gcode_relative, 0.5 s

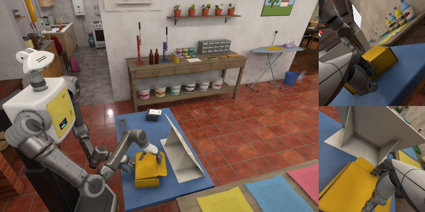R 598 -27 899, -21 -1 -98, 98 5 -21, 98, tips 9 -10 133, 24 102 137, 7 105 136, -11 113 131. L 456 -47 817, 41 -1 -91, -91 2 -41, 26, tips 15 -30 134, 25 -71 135, 6 -75 136, -11 -71 132. Base. Camera 646 -816 1821, 2 84 -54, 100 -2 0

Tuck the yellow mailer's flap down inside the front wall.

T1 G91 G1 X15.7 Y1.0 Z37.9 A1.0 B-14.6 C-0.1 S103.2
T1 M100 (index) 0.0 6.0 -2.3
T1 M100 (middle) -0.8 5.9 -1.1
T2 G91 G1 X0.3 Y0.1 Z-0.2 A0.0 B0.0 C0.0 S24.1
T2 M100 (middle) 0.0 6.2 -1.3
